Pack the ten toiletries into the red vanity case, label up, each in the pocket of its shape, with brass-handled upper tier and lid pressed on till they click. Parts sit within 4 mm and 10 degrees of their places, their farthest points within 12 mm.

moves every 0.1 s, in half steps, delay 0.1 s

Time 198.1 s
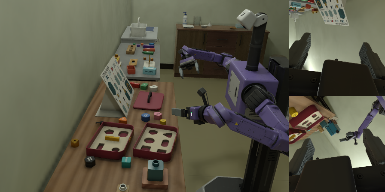C523 R575647682505542409589457485094e649644761 L545636532450533580414487451094e650650494

hold
B504500503
B515500512
B531501524
B546501535
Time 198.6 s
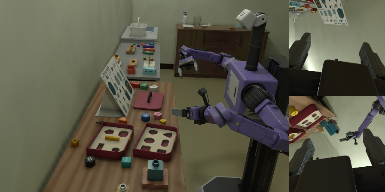C523 R572647681506542409590458487094e646644761 L545635531448532579415486450094e650650494

R489504498 L491506497 B556502542
B562503546
R499500498 B563503549
B560502544
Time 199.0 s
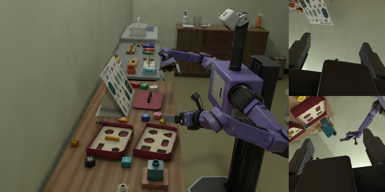C523 R542647669517541411590457498094e610644758 L533636517439533572421487440094e644650494

B552502538
B541501531
B526501520
L507496503
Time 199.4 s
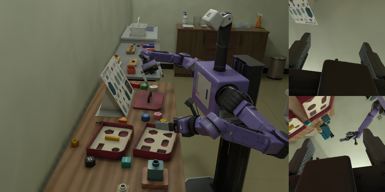C523 R518648657527542413590457507094e574643751 L525636504432533566428487432094e637650493

L505496504
hold
hold
hold
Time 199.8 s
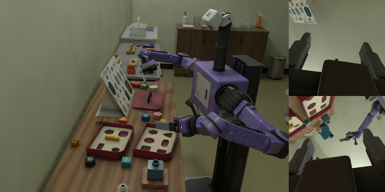C523 R518647657527542413590457507094e570643751 L525636504432533565428487432094e636650493

R497500499
hold
hold
hold
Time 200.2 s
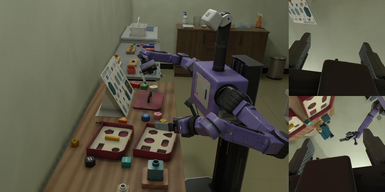C523 R517647656527542413590457507094e570643751 L525636504432533565428487432094e636650493

L500500500
hold
hold
hold
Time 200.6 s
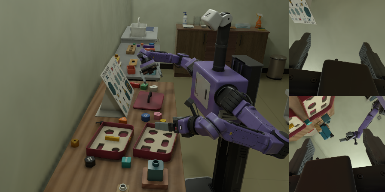C523 R517647656527542413590457507094e570643751 L525636504432533565428487432094e636650493

R496502505500504504460 L494504502495500503473
R492504510499506510460 L488508503489502505500
R484508520500514522477 L475516506478502510500
R479512530501520531500 L466522510468504513500
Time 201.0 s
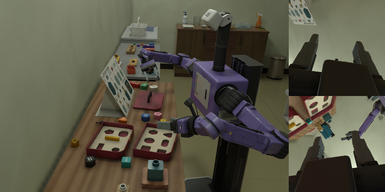C523 R516648657523542412592461505051e572646751 L523637504431534564428482433067e635650492

R473516539503524538500 L456526514461506518500
R469520544505528542500 L452530514455508519500
R467520545509528544500 L449532514453508519500
R466520548514528544500 L448534515453510519500
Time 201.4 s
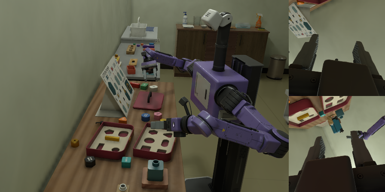C523 R512650663504546411597479493051e578653750 L517641506430540559428464440067e633648491

R468520549516528544500 L448534515451510517500
R467520552520528542500 L448534515451512517500
R467522552523528540500e543548482 L448534515450512515500
R466522555525528539500 L448534515452514514500
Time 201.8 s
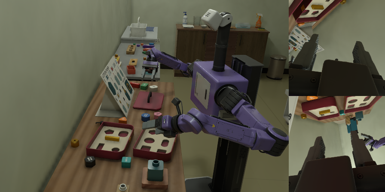C523 R507654672476552418597506476051e588663747 L508647509429549551430442459067e627644489

R466522555528526537500 L448534515454514513500
R467522557532526534500 L448534515453516511500
R468522558535526532500 L448534515453516511500
R471522562538526530500e526522485 L448534515452518510500
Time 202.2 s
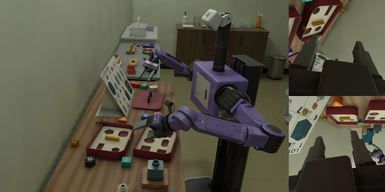C523 R502657679457557430590526466051e592667745 L501651511430556545431430479067e622641487

R472522563541526526500e522518486 L448534515453520509500
R473522565541526523500 L446534516452520507500
R474524567543524520500 L446534516454522506500
R475524568546524516500 L446534516453522504500
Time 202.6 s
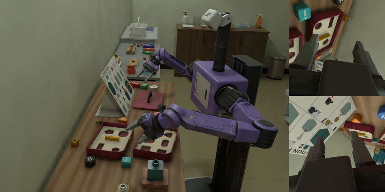C523 R497661690439563453579548462051e597671743 L491658513432564536434425508067e612633486

R477524572547524510500 L446536516454524503500
R480524572548524507500e502488506 L446536516454524503500
R482526576549524502500e497484509 L446536516456526502500
R486526578549522499500 L446534516455526500500
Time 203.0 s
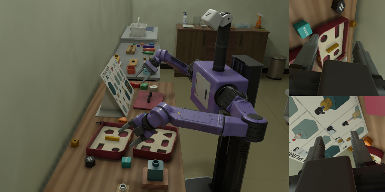C523 R494665701431569478572561467051e598669744 L483663516435570528439429535067e602628487

R489526579548522493500 L446536516456528498500
R493526581547522489500 L446534516457528496500
R495526581547522484500 L446536516459530495500
R499528584546520480500 L446536516459532495500
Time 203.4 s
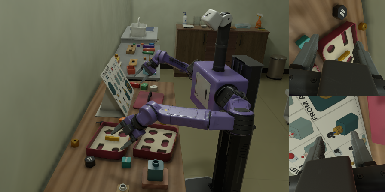C523 R492669714433575504571565475051e596664746 L474669518440577521445441559067e590623490

R502528584543520475500 L446534516459534495500
R506530587540520470500 L447536517461534494500
R511530588536520463500 L445534518462534493500
R514530588532518461500 L445536518464534492500
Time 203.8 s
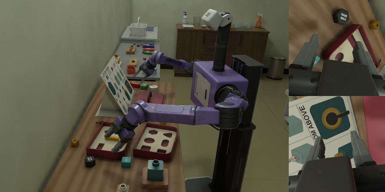C523 R493673726445579525577560480051e594658749 L467674520445582515455455577067e581621493

R520532590527518457500e469448515 L445534518465536489500
R523532592520518454500e471436514 L445536518466538488500
R526534593514518451500e469440511 L445536518466538488500
R527534594505516449500e469452508 L447538517468538487500e422522557
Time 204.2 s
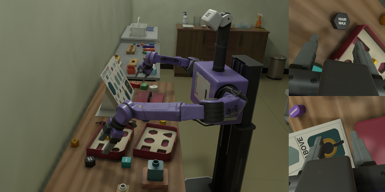C523 R496679742471586542589541479051e588648751 L457680524453588509472476593067e565620503

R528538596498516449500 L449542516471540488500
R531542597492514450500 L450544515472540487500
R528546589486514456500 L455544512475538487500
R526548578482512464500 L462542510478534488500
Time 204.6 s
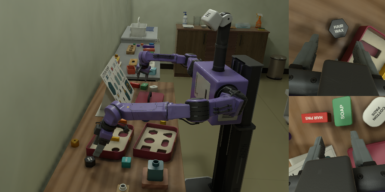C523 R500684755495591542594518472051e584644752 L450686526460591504489490599067e556624510

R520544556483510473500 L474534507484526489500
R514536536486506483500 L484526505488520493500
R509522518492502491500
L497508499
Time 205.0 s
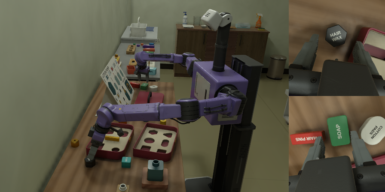C523 R503691764511594533594501466051e581643752 L446691527466594502504500600067e548629519

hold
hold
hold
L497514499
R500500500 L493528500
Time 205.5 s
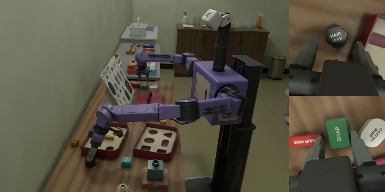C523 R504692764511594532594500466051e581643752 L446692527465594501505500600067e548629519

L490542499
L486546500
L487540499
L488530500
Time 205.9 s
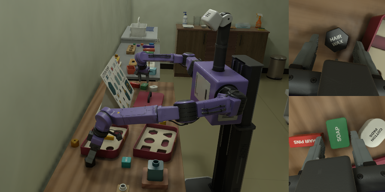C523 R504692764511594533594500466051e581643752 L444697527466594501505500600067e546632521

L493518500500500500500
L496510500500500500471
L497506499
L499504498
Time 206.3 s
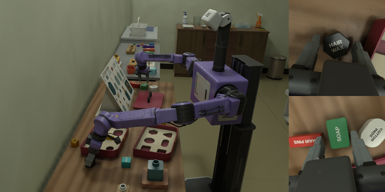C523 R504692764511594533594500466051e581643752 L443701527466594502505500600047e545634524

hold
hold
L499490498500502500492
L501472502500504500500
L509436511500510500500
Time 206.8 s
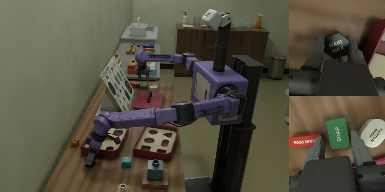C523 R504692764511594533594500466051e581643752 L443701527466594502505500600044e544634524

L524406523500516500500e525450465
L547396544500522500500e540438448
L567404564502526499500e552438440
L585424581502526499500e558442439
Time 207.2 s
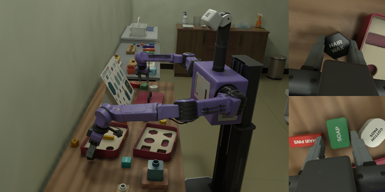C523 R504692764511594533594500466051e581643752 L445690530466594504511500599044e547628520

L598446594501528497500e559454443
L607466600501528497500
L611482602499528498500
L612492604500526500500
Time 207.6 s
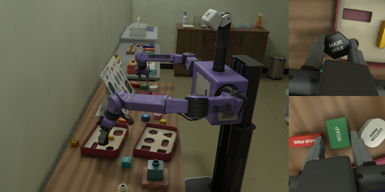C523 R504692764511594533594500466051e581643752 L459680543467594508525500597044e556620511

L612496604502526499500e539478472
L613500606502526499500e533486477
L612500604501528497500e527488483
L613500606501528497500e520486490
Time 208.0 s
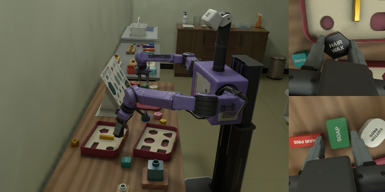C523 R504692764511594533594500466051e581643752 L478678561468594513540500592044e564616505

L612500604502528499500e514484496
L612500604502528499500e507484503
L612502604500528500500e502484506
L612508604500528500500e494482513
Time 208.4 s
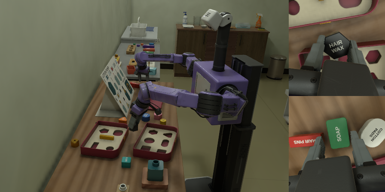C523 R504692764511594533594500466051e581643752 L495678577471594518553500585044e566613504

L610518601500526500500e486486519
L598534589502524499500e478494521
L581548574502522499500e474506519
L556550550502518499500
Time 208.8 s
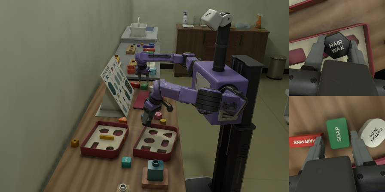C523 R504692764511594533594500466051e581643752 L510681590473594521563501578044e565611507

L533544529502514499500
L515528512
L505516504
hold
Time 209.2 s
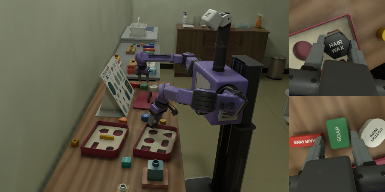C523 R504692764511594533594500466051e581643752 L517688597475594524570500572044e561613509

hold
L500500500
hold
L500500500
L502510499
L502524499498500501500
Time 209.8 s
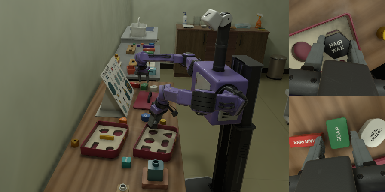C523 R504692764511594533594500466051e581643752 L517689597476594524570500572044e561613509

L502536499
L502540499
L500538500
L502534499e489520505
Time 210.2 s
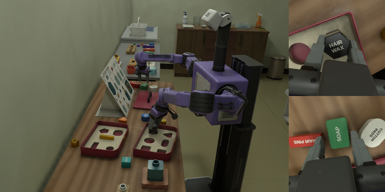C523 R504692764511594533594500466051e581643752 L517694597475594524570500572044e560615509

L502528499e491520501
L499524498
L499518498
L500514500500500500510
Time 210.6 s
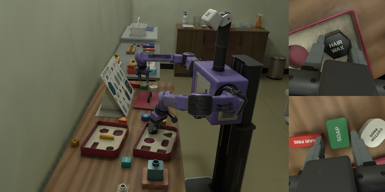C523 R504692764511594533594500466051e581643752 L517698596475594524570500572044e558618509

L500508500500500500508
hold
hold
hold
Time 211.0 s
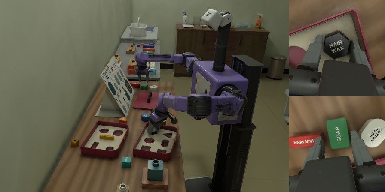C523 R504692764511594533594500466051e581642752 L517700596475594524570501572052e558619510

hold
R501514502 L502484499
R502526503499502498500 L500466496499498498500
R506540506 L492440477499492498500
R505544508 L480424451499482498540e545470471
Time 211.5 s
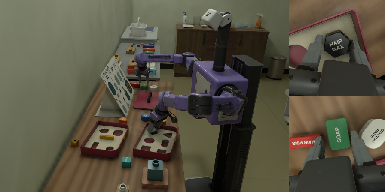C523 R504695765512594532594500466051e581643752 L517696596475594523569500572052e559616509

R505540508 L468430413499474498540e565482453
R504530507 L457448385499468498524e573500444
R503518505 L451472365499466498500e575512442
R501510502500500500487 L449486357499466498500e571522447
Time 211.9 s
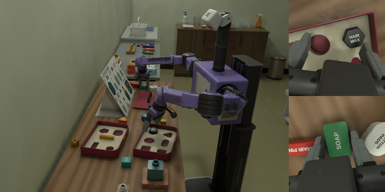C523 R505700766512594532594499466051e581643752 L512687583473594519559500580094e567614504

R501506502 L450496363499468498500
R501504502 L456500376499472498500
L466500406499478498500
L476500432497484499500
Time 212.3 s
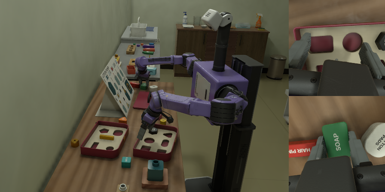C523 R505701766512594532594499466043e582643752 L505686563471595515545500589094e577617496

R501504502500500500492 L486500464
hold
L497500495
hold
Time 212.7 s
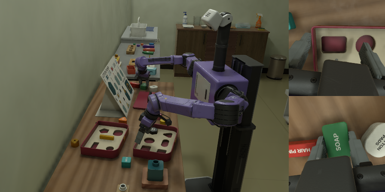C523 R505701766512594532594499466043e582643752 L502686556471595513540500592094e580618494

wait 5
L499498503
hold
hold
hold
R501490502500496500500 L494500487502496499500
R499472498500492500500 L488502470501492497500
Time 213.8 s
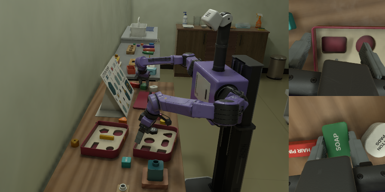C523 R505701766512594532594499466043e582643752 L502686556471595512540501592094e580618495

R496444483500478500500 L476502437501484497500
R492424462500466500500 L467500407499478498500e520516487
R488420434500456500500 L458500382499474498500
R485430410500450500500 L455500370499470498500
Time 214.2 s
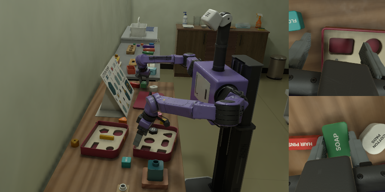C523 R504693763508594533597500477043e583643752 L498686547471595510533500595094e582620493

R481448393500448500500 L452502367499470498500
R480466384500446500500 L454502366499468498500
R480480377500446500500 L455500374499470498500
R481488374500446500500 L460500386499474498500
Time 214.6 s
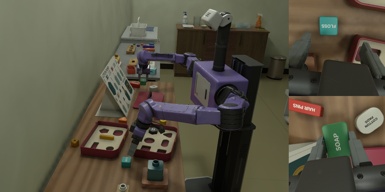C523 R502685750500594534600500501043e582643752 L492686529471595506519500598094e584621492

R480494373499446498500 L470500412499480498500e496508500
R480498373499446498500 L479500438498486501500
R480500373497446499500 L488498467
R482500372498446501500 L495500484
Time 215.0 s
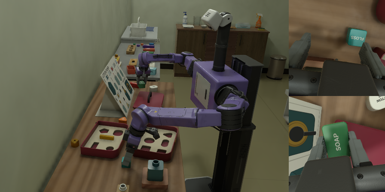C523 R498684727489594533594499533043e575641752 L486686513471596502506500600094e583622492

R482500372498446501500 L497498495500498500500
R481500370500446500500
R481500370500446500500 L500500500
R481500370500446500500
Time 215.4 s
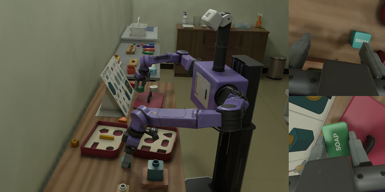C523 R495684707480594528581499559043e565637750 L486686511471596502505500600094e583622492

R483500370497446499500
R483498370497446499500
R485498369497446499500
R487498368498446501500
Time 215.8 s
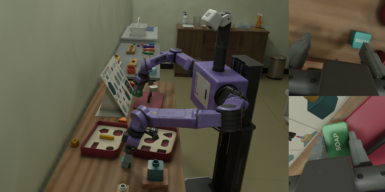C523 R492684687473594521560499580043e552632744 L486686511471596501505500600094e583622492

R491500368498446501500
R494500368498446501500
R498500368498446501500
R500498367498446501500e426484433
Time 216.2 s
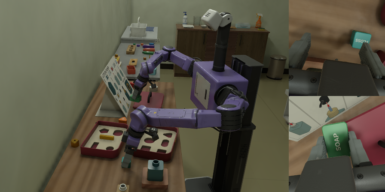C523 R490684667468594512535499594043e540627736 L486686511471596501505500600094e583622492

R503498367500446500500e429488429
R507498367500446500500e432494427
R510500368498446501500
R513498368498444501500
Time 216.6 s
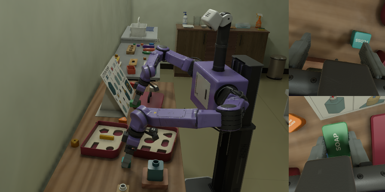C523 R491684646466594503506499600043e528625724 L486686511471596501505500600094e583622492

R516500369497446499500e446502420
R517498368497446499500e449506414
R520498368497446499500e454508413
R520498368498446501500e458510408
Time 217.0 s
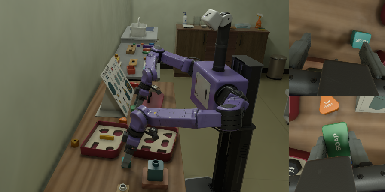C523 R493684626467594493477499597043e520625711 L486686511471596501505500600094e583622492

R521498370498446501500e463512405
R521498370498446501500e467518405
R521498370498446501500e473518406
R523498369498446501500e478518403
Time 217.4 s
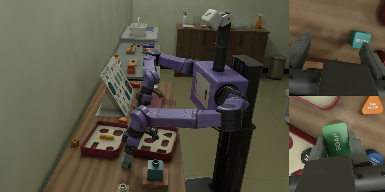C523 R497684606470594484450499587043e515627697 L486686511471596501505500600094e583622492

R523498369498446501500e483522399
R523498369498446501500e488524400
R522498372497446499500e494528402
R522498372497446499500e500530400
